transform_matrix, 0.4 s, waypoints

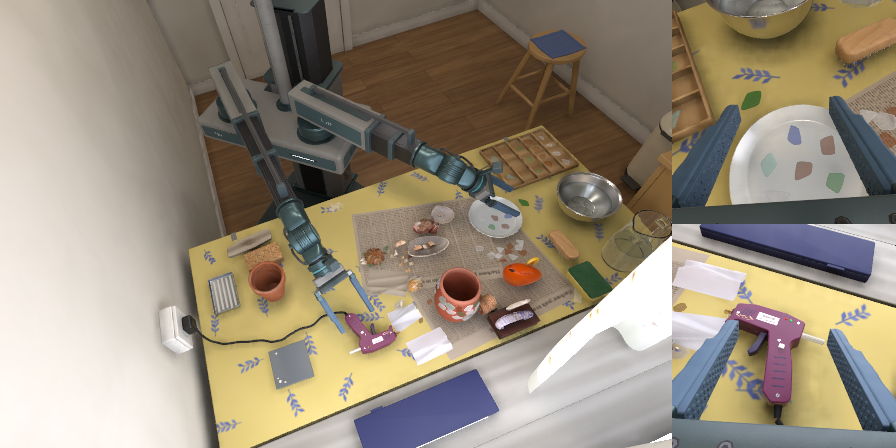R 617 558 85, 41 73 -55, 87 -49 0, 80. L 109 835 75, -30 75 -59, 93 37 0, 80. Camera 928 760 1031, -48 -32 -82, -42 90 -11
right matrix: 0.269 0.871 0.411 0.617 0.478 -0.491 0.729 0.558 0.836 0.000 -0.548 0.085; gripper: 0.080
left matrix: -0.218 0.929 -0.300 0.109 0.551 0.371 0.748 0.835 0.806 -0.003 -0.592 0.075; gripper: 0.080

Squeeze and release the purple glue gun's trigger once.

right matrix: 0.269 0.872 0.410 0.616 0.477 -0.490 0.729 0.559 0.837 -0.001 -0.548 0.080
left matrix: -0.218 0.929 -0.300 0.109 0.551 0.371 0.747 0.836 0.805 -0.003 -0.593 0.069
